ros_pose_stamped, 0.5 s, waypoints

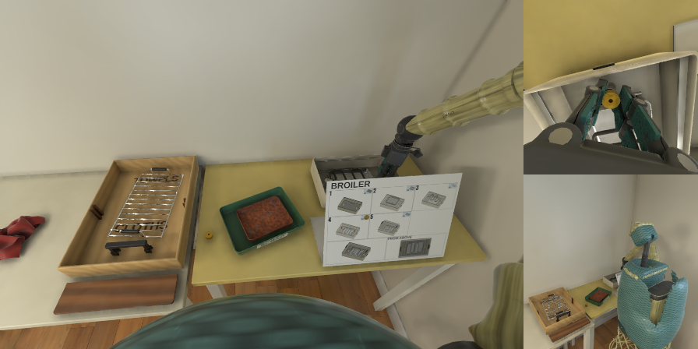R 739 -561 75, 0 0 -100, -87 49 0, 24. Base. Head -4 47. Camera 129 -6 767, 68 -5 -73, -7 -100 0
pose: {position: {x: 0.7386, y: -0.5608, z: 0.0754}, orientation: {x: -0.503, y: 0.864, z: 0.002, w: 0.002}}
gripper: {position: 0.0241}
base: {forward: 0.0000, left: 0.0000, turn_left: 0.000}
head: {pan: -0.068, tilt: 0.821}

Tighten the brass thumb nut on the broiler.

pose: {position: {x: 0.7377, y: -0.5613, z: 0.0730}, orientation: {x: -0.148, y: 0.989, z: -0.001, w: -0.002}}
gripper: {position: 0.0197}
head: {pan: -0.068, tilt: 0.823}
